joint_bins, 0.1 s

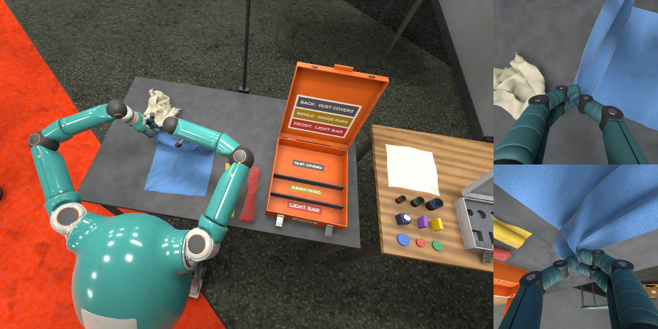R joints 134 49 -83 98 80 -102 23, 580 -102 117, 38 -32 -87, 62 79 -1, 0, tips 0 -7 142, 12 12 145, -12 8 144. L joints 118 71 -64 104 -83 78 -98, 573 122 123, 27 -30 -92, -92 -36 -15, 0, tips 0 1 145, 12 -1 145, -12 -6 147. Torso joints 318. Base. Camera -39 -367 1124, 46 3 -89, 17 -99 5

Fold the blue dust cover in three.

133 129 121 136 130 131 136 0 128 128 128 128 128 128 128 128 128 127 131 128 136 126 126 130 1 128 128 128 128 128 128 128 128 128 127 128 128 128
